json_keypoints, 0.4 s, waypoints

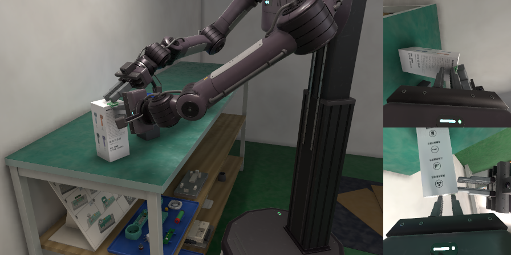R 661 95 187, 73 52 -45, -55 83 8, 20. L 643 135 154, 53 -81 -26, 14 -22 97, 13. Base. Camera 635 1063 473, -20 -91 -38, -98 21 0
{"right": {"points": [573.5, 32.8, 240.6, 671.6, 78.6, 185.2, 649.8, 111.9, 188.4]}, "left": {"points": [579.1, 232.2, 184.5, 644.8, 131.5, 169.7, 640.2, 138.7, 137.5]}, "base": [0.0, 0.0, 0.000]}

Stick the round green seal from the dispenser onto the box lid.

{"right": {"points": [571.5, 37.3, 233.9, 671.0, 79.1, 177.7, 649.0, 112.5, 178.0]}, "left": {"points": [579.0, 233.4, 187.7, 644.7, 132.8, 172.0, 639.9, 140.3, 139.7]}, "base": [0.0, -0.1, 0.000]}
